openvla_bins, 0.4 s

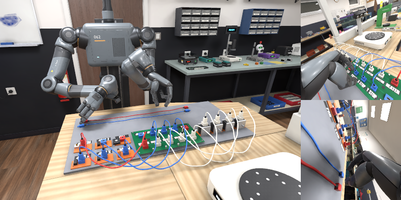R -311 87 780, -65 76 5, 9 14 -99, 10, tips 16 28 124, 25 65 125, 6 44 75, -13 40 66. L 49 13 724, -2 100 4, -98 -3 18, 11, tips 17 -27 124, 25 -65 125, 6 -44 75, -13 -40 66. Base. Camera 444, -1 -91 -41

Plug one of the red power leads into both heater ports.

128 128 128 128 128 128 28 128 128 128 128 128 128 128 128 128 128 128 128 99 139 99 96 81 129 29 128 128 128 128 128 128 128 128 128 128 128 128 128 128 128
